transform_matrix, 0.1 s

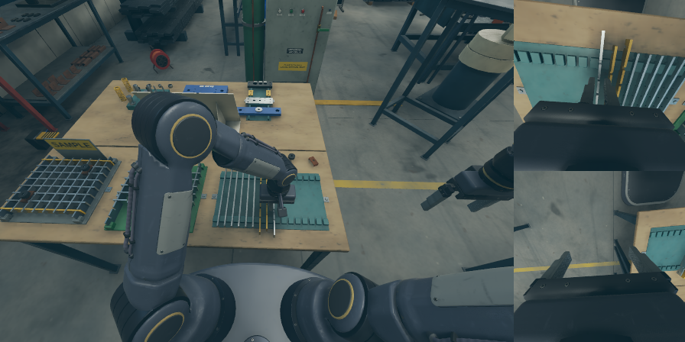R 294 -489 259, 0 0 -100, 0 100 0, 110. L 370 -54 72, 0 0 -100, 0 100 0, 17. Base. Camera 46 0 722, 60 2 -80, 3 -100 0
right matrix: -1.000 0.000 -0.002 0.294 0.000 1.000 0.002 -0.489 0.002 0.002 -1.000 0.259; gripper: 0.110
left matrix: -1.000 0.001 -0.003 0.370 0.001 1.000 0.003 -0.054 0.003 0.003 -1.000 0.072; gripper: 0.017
base: 0.000 0.000 0.000

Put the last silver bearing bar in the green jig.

right matrix: -1.000 0.000 -0.002 0.294 0.000 1.000 0.000 -0.489 0.002 0.000 -1.000 0.259
left matrix: -1.000 0.001 -0.003 0.383 0.001 1.000 0.003 -0.054 0.003 0.003 -1.000 0.066
